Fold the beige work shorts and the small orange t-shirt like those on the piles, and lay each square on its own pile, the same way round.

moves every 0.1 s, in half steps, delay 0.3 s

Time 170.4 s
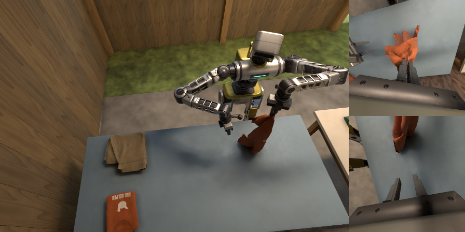C559 R565806398523596485514482403032e490762443 L619760398494598483594500466004e691712428

L510544453488496503500
L510544453488496503500e507518496
L509546456489496505500
L509544456488496503500
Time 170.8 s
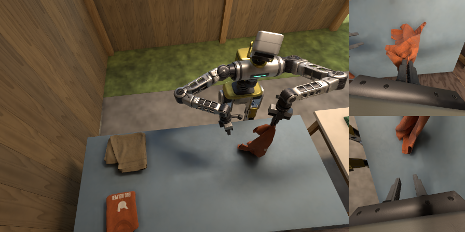C559 R565806398523596485514482403032e490762443 L621770387492597476594500467004e693718425

L509546456489496502500
L508546454489496502500
L506546455488496503500
L507544457489496505500
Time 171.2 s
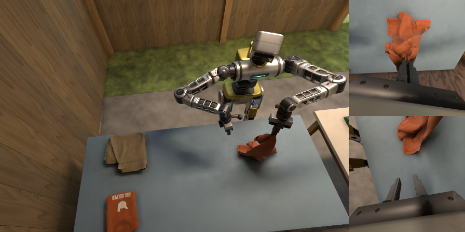C559 R565806398523596485514481403032e490762443 L623779378490594469595500470004e695723424

L507544457491496504500
L507544457489496502500
L506544458489494502500
L506544458491494501500
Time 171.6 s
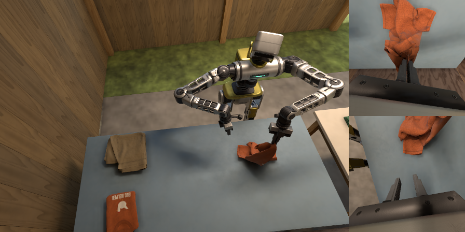C559 R565805398523596485514481403032e490762443 L625789368489591461596500473004e695730421

L506542458491494501500
L505542461491494501500
L505540463491494501500
L506538465491494501500
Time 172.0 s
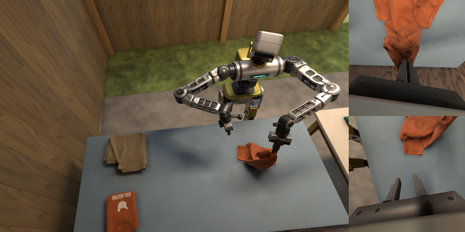C559 R565806398523596485514481403032e490762443 L626800357490588454597500478004e693736419

L506538465491494501500
L504536466492494503500
L504534469492494503500
L505534471493494500500
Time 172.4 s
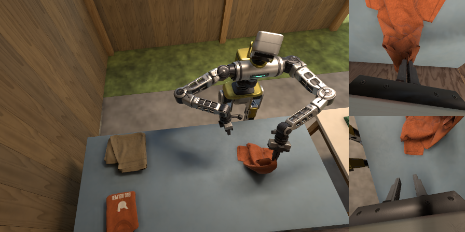C559 R565806398523596485514482403032e490762443 L627809349491585448598499482004e690742417

L505532471493496500500
L504528473494496502500
L502526477494496502500
L503524479494496502500
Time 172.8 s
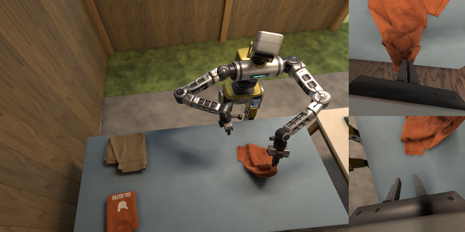C559 R565806398523596485514482403032e490762443 L628817342493582443599499487004e686748416

L502522482496496501500
L502512489
hold
hold
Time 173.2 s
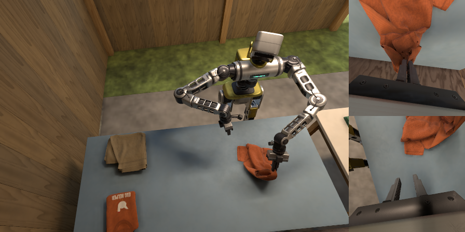C559 R565806398523596485514482403032e490762443 L629823337494579439599500490004e683753415

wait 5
L499500498
hold
hold
hold
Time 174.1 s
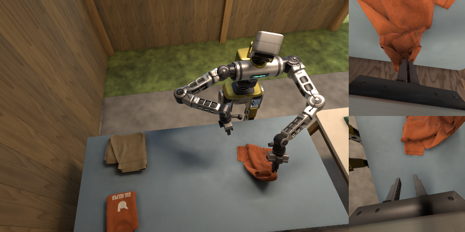C559 R565806398523596485514482403032e490762443 L629824336494579439600500491004e682754415

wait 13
L501512490497498499500
L503526479496496501500
L504536473496496501500
L503540472496496501500
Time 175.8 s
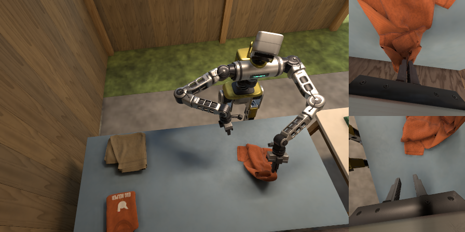C559 R565806398523596485514482403032e490762443 L629824336494579439600500491004e682755415

L501536473497496499500
L502528477497496499500
L503516486
hold
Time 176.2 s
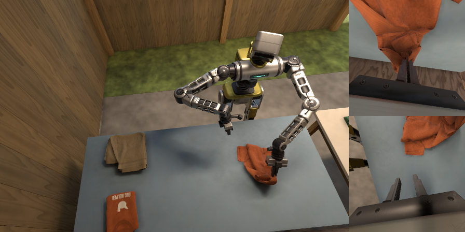C559 R565806398523596485514482403032e490762443 L629830331496577437600500493004e677761414

hold
hold
hold
hold
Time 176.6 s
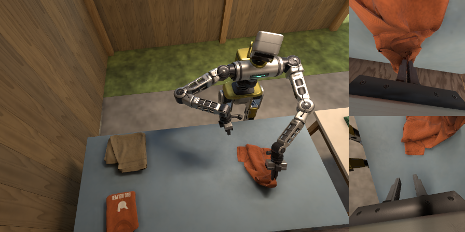C559 R565805398523596485514481403032e490762443 L630835327497576436600500495004e673764415

hold
R500500500500500500513 L499500498500500500540
L499498498
hold
L500496500
L500494500501500502500
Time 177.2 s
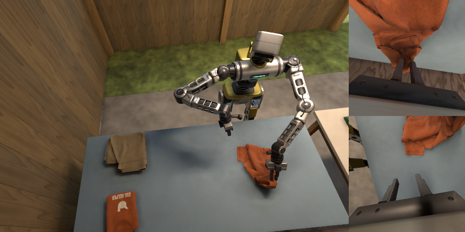C559 R565806398523596485514482403045e490762443 L630835327497576436600500495034e673764415

R500500500503500501500 L499490503504500502500
R503502501507500500500 L502484506507496500500
R504504499509502499500 L505476511511492498500
R506506498509502499500 L507468517512490500500
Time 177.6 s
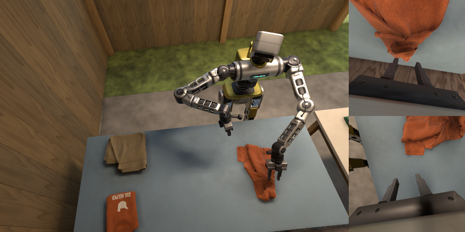C559 R565806398523596485514482403045e490762443 L630834327496577436600501495044e673764414

R506506498512502500500 L509460521513490501500
R508506497512502500500 L509456525513490501500
R511508495510500501500 L509456528513490501500
R511510495512500500500 L510460529513490501500
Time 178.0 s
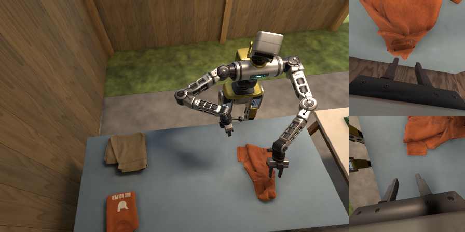C559 R566807398524597492513489402045e492763440 L631828330500582442600500501044e674760414

R511510495512502500500 L509466532513488501500
R512508492507504500500 L512476533514482503500
R513506491503504498500 L510482534516478506500
R514506493501504497500 L514488539517474508500
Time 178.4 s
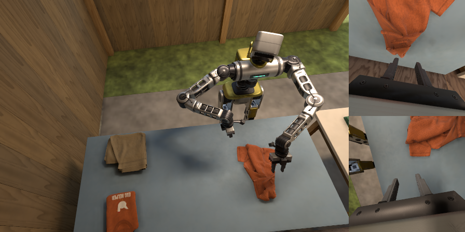C559 R568808397524597501512498401045e495765436 L633818336504587450600501509044e679752414

R516506492501504497500 L516490542518472510500
R518506491501506497500 L517490544518470510500
R519506490501506497500 L518492546518470510500
R521506491501504497500 L517492548518470510500e523488506
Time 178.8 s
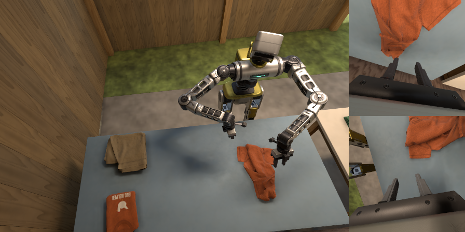C559 R571810395525597502509500400045e497767433 L636815345507592462596504527044e682749414

R521508491499504496500 L517492548518470510500e524486508
R521508491498506497500 L516494547518470510500
R521508491499506498500 L515496548520470508500
R519506490501504497500 L512496544518472510500
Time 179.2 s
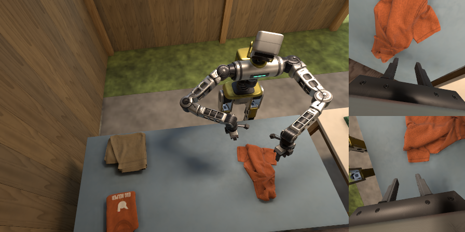C559 R575811393528596502506500400045e500769431 L640812355507597477587505549044e687746416

R518506491501504497500 L510498541518472510500
R517508493501504497500 L506500539517472511500
R517510493501504497500 L503500534515472512500
R516510495 L501502531510472512500
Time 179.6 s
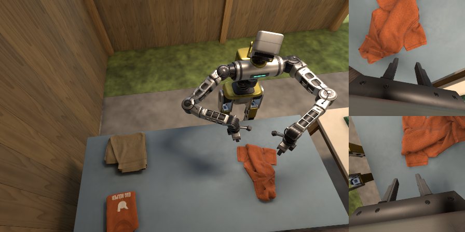C559 R580813391530595501502500400045e502771428 L643811365503600492574503568044e693745418

R513508494 L500504526508472512500
R513510494 L499508524506474513500
R513510494 L499512524506474513500
R511510495 L498514523506474513500
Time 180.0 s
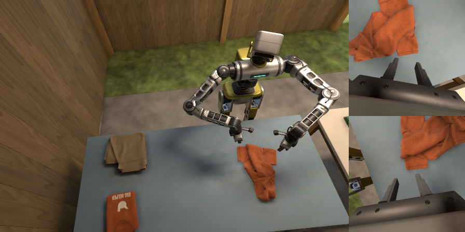C559 R583815389531595500500500400045e505772427 L644812373495600502557501582044e698747420

R511510495 L499514520504474514500
R512512497 L499516520505476511500
R512512497 L498518518505476511500
R509510496 L497518514503476512500
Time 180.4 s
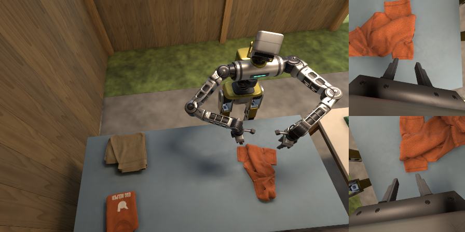C559 R586817388531595500500500400045e507774425 L643814378485599504539502592044e704749423

R509510496 L497518514505478511500
R508512497 L497520514505478511500
R508510497 L498520511505480511500
R504506499 L498512508502488506500
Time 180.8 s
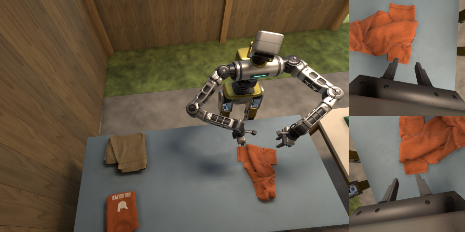C559 R588820387531595500500500400045e509775424 L643818381475597504521502598044e709753426

L499502503501496502500
L500500500
hold
R502502499500500500493 L500502500500500500493
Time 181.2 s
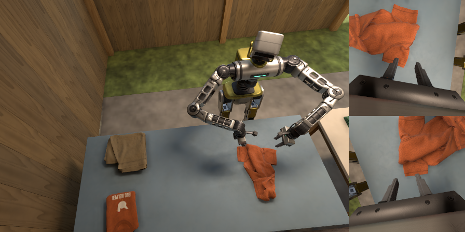C559 R590821387531595500500500400045e511776423 L642821383469595503509500600044e713756429

R508512497 L498514497
R513526498 L496528493499502498500
R521540498498500501500 L493540490499504498500
R524546496 L490546488
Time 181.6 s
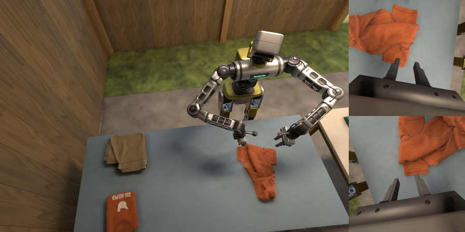C559 R590822386531595500499500400038e511776423 L642822383469595503509500600037e712756429

R524552496499500503500 L490552488500504500500
R522556497 L491556489499504498500
R518558498 L495558492499504498500
R513556498 L497558495499504498500e480522492
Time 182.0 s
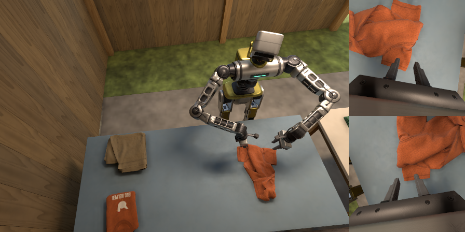C559 R594831386530595500500500400038e514780422 L641831381470595503511500599037e709760427

R507552500 L498554497
R500548500 L499546498
R500540500 L500540500
R500534500 L500536500
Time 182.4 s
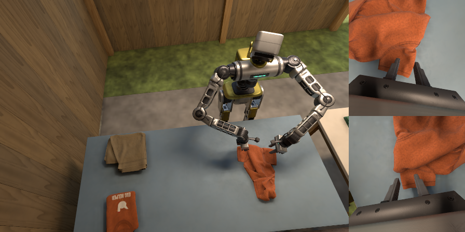C559 R598844386530596500500500400038e519786422 L639844380471596504514500599037e704766425

R500526500 L500528500
R500520500 L500520500
R500510500
hold
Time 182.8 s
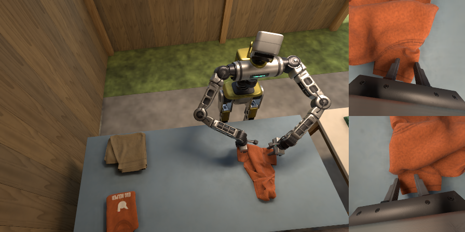C559 R598852385530596500500500400038e521789423 L639853379471596504514500599037e701771425

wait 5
L500502500
R502502499 L500504500
L498506501
R503502501 L498506501
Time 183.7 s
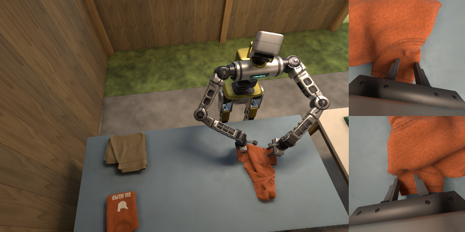C559 R598854385530595500500500400038e521790423 L639854379471596504514500599037e701772425

R501504502 L498506501
L498506501
hold
R502502499
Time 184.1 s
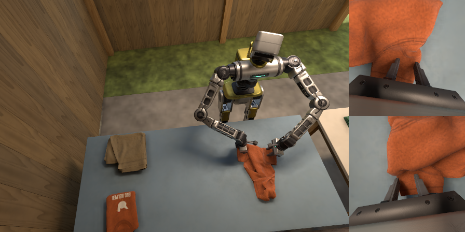C559 R598854385530596499500500400038e522791423 L639855379471596504514501599037e700773425

hold
hold
R500502500
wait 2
R500502500501500502490 L498506501500502500490
R500504500501500502490 L498506501500500500490
R502504499500500500490 L500506500500500500494
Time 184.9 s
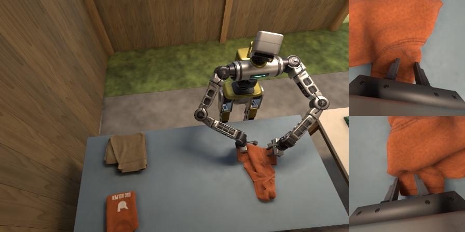C559 R598855385530596499500500400038e522791423 L639855379471596504514500599037e700773425

R500504500500500500494
R500504500
R500504500500500500497
hold
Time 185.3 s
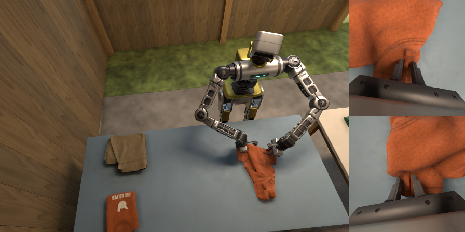C559 R599855385529596500500500400022e522791423 L639855379471596504515501599022e700773425

hold
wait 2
R500506500500500500490 L500506500500500500490
R500506500500500500490 L500506500500500500490
R500504500500500500495 L501506502500500500494
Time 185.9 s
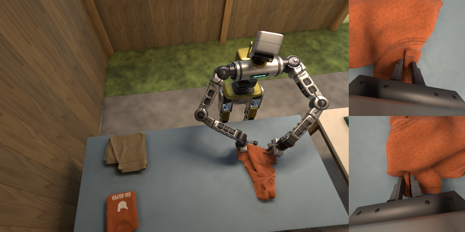C559 R599855385529596499500499400020e522791423 L639855379471596504515501599022e700773425

R500504500501500502495 L501506502500500500494
L500506500502500499495
R500506500
hold
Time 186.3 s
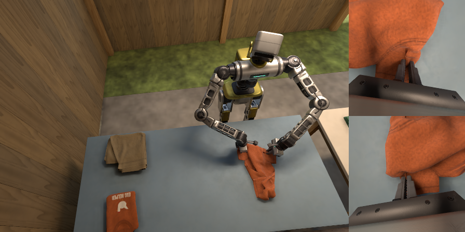C559 R599855385529596499500499400003e522791423 L639855379471596504515501599004e700773425

hold
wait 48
R491490497 L507492503500498500500
R482474490500498500500 L515476505500496500500
R478462485500498500500 L520462501500494500500
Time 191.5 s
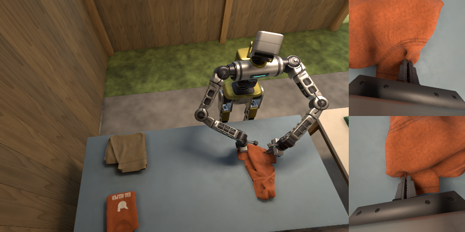C559 R599855385529596499500500400003e522791423 L639855379471596504515500599004e700773425

R478456485501498502500 L520454501499494498500
R476452485 L521448503501494497500
R476450485501498502500 L521446503502492499500
R476444485499498503500 L521442503502492499500
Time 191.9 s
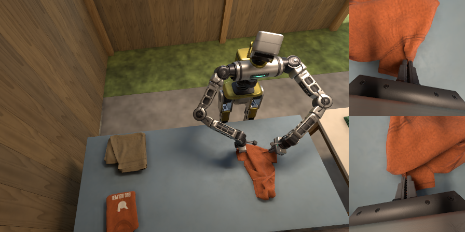C559 R595849383528596500500500400003e520788423 L642849380472596503511500599003e703770426

R476440485499496503500 L520438501499492498500
R476438485497496502500 L519434500496494498500
R476434485494498502500 L516432499495494496500
R476430485492498503500 L515430497492494496500
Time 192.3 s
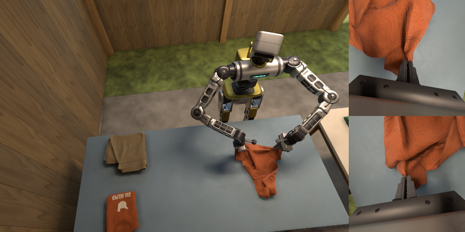C559 R589837380527596501502500400003e516783422 L647836380473596502506500600003e710763428

R476426485492498503500 L515426497491494497500
R476424485491498501500 L515422497489494498500e520456516
R477420484489498502500e488476500 L515420497489494498500e517454515
R477420484489498502500e488466496 L512420497491492497500
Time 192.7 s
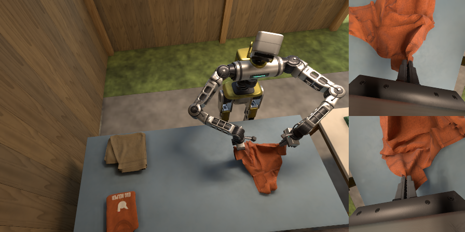C559 R584822377525597496504495400003e512776421 L650821380475597495501505600003e715755431

R480420487489496502500e488462496 L511420495491492497500
R483416489488496503500e492464496 L508416495489494498500
R489416490489498502500 L507416496489494498500
R493416493488500500500 L505416497488496496500
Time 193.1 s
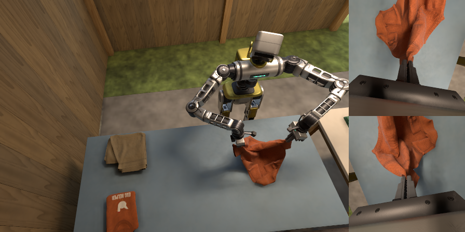C559 R579804373524596489506487401003e509769421 L653803379478596486495513599003e719746435

R498416494486500500500 L502418496486498497500
R499418496483500499500 L499418496484498498500
R499418496483498499500 L502418496484500498500
R499420496484500498500 L502420496484500498500
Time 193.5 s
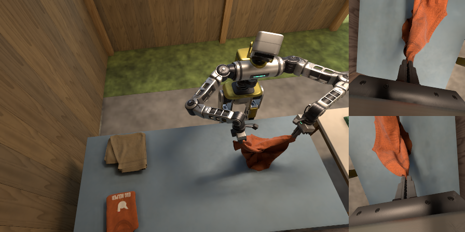C559 R577785372523595480508478403003e508761419 L655784378481595476492523597003e721738437

R502420496484500498500 L499422496484500498500e499464513
R502422496484500498500 L499424496484500498500
R501424497484500498500 L499426496484500498500
R499428496484500498500 L501428497486500500500
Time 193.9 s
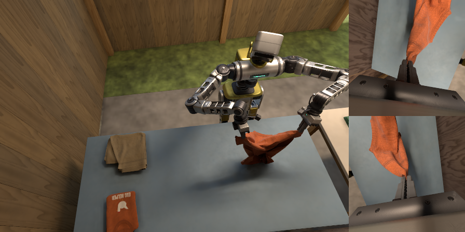C559 R576769371524592470508467406003e509754418 L655768377482592466492533594003e721731440

R499430496484500498500 L501432497487500499500
R501434497487500499500e502454503 L501436497487500499500
R501438497487500499500e499456506 L501440497487500499500
R499442498487500499500e504468502 L501444497487500499500
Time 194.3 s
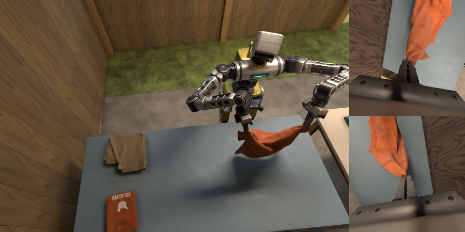C559 R577750370525587458507455411003e510747417 L655750377482587454492545589003e720725442

R501448497490500499500e509472499 L501448497489500498500
R501454497490500499500 L501454497490500499500
R499460498492500498500e502478503 L500460500493500500500
R499476498e501482504 L500476500
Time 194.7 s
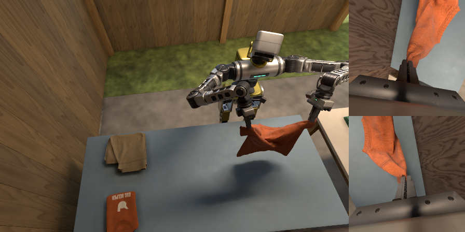C559 R577737370526583450507447416003e511738417 L655737376483583446493553584003e719720444

L500492500497500499500
hold
R500500500498500501500
hold
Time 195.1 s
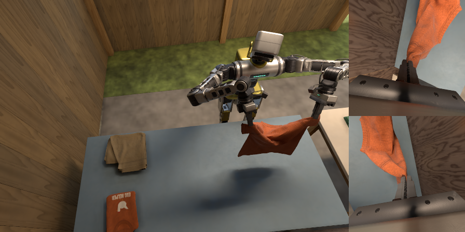C559 R577730369526580446507443418003e512734418 L655730376483580443493557582003e718717444

hold
hold
hold
hold
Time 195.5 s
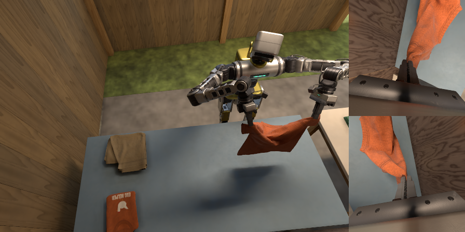C559 R577730369526580446507443418003e512733418 L655730376484580442493558581003e718717444

hold
hold
hold
hold
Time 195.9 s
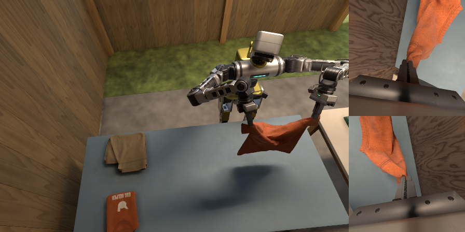C559 R577730369526580446507443418003e512733418 L655730376484580442493558581003e718717444

hold
hold
hold
hold
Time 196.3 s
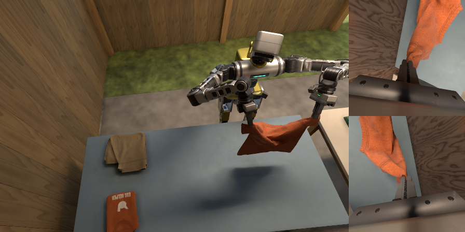C559 R577730369526580446507443418003e512733418 L655730376484580442493558581003e718717444

hold
hold
hold
hold
hold
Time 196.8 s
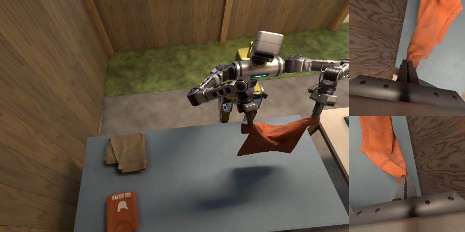C559 R577730369526580446507443418003e512733418 L655730376484580442493558581003e718717444

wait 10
R496500501 L504500499
R488498500 L510500501
R484498501 L516498502
R483496499 L517498501
R483496499 L517498501
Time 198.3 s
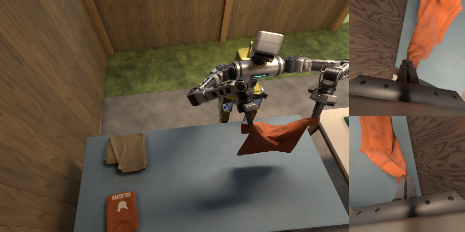C559 R576730369526580446507443418003e512734418 L655730376484580442493558581003e718717445

R482498498 L518498502502500499500
R483498499 L516498502
R487498499 L513496501
R493498500
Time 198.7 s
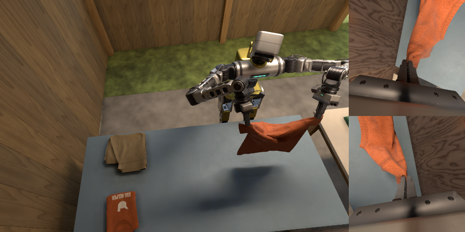C559 R573729369526580446507443418003e510734419 L659729376484580442493558581003e720718446

hold
L500500500
hold
hold
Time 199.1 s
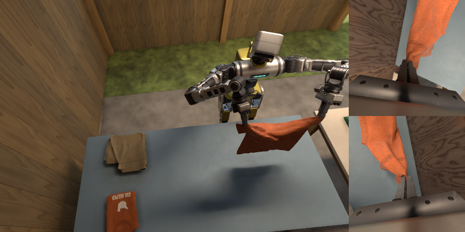C559 R570729369526580446507443418003e508734421 L662729376484580443493557582003e721719447

hold
hold
hold
hold
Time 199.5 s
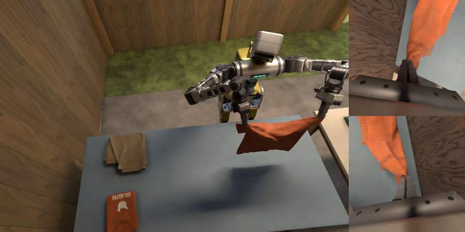C559 R570729369526580446507443418003e508734421 L662729376484580443493557582003e721719447

hold
hold
hold
hold
